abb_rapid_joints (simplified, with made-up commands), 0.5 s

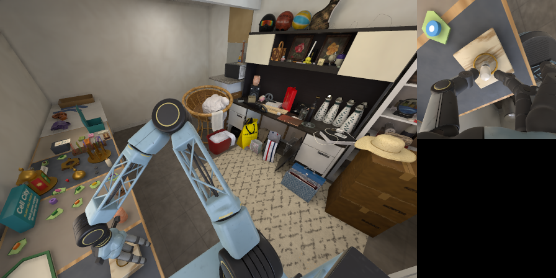R joints -1 51 62 124 -65 49 -137, 397 403 99, 0 0 -100, -45 -89 0, 32, tips 0 -29 176, 30 114 165, 0 27 178, -30 114 166. Torso joints 526. Base. Camera 16 160 894, 71 -41 -58, -50 -87 0
MoveAbsJ [-1.1,51.0,62.1,124.4,-65.4,49.1,-137.2], v10, fine, tool0;
g_MoveTo 32.2;
Set_thumb [0.0,-28.9,175.7];
Set_index [30.3,114.0,164.9];
Set_middle [0.0,26.6,177.7];
Set_ring [-30.3,113.7,166.2];
Set_torso [526.0];
Set_base [0.0,0.0,0.0];

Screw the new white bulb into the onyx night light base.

MoveAbsJ [-1.0,51.3,61.9,123.9,-65.4,49.1,-137.7], v20, fine, tool0;
g_MoveTo 32.5;
Set_thumb [0.0,-28.7,175.6];
Set_index [30.3,124.7,156.9];
Set_middle [0.0,26.8,177.7];
Set_ring [-30.3,124.2,157.8];
